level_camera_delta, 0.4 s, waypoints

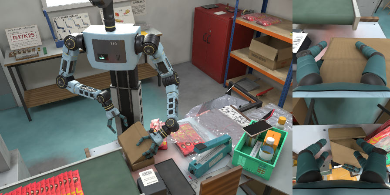R -216 1014 1180, 39 86 -33, 85 -19 50, 70, tips 19 -43 131, 19 43 131, -19 42 131, -19 -43 131. L -65 1023 984, -78 50 -37, -42 1 91, 67, tips 18 41 131, 19 -41 131, -19 -40 131, -19 41 131. Base. Camera 1114, -3 56 83, 100 5 0

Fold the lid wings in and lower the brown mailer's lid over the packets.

R506499450539483469499t500499500i500500500m500501500 L500501500500500500501t500500500i500500500m500502500r500500500 B500500500
